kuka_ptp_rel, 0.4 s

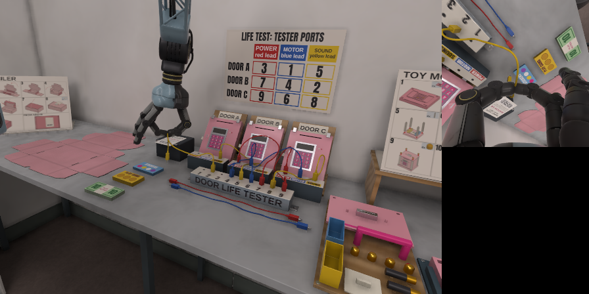R joints -34 54 33 95 -29 39 -108, 425 621 149, -11 10 -99, -99 -10 10, 0, tips 0 -11 157, 30 95 176, 0 5 159, -30 95 176. Torso joints 590. Base. Camera 375 -188 402, 27 90 -34, 96 -27 5

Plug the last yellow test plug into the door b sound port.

PTP_REL {A1 0.45, A2 0.00, A3 0.46, A4 0.22, A5 -0.35, A6 0.30, A7 -1.31}
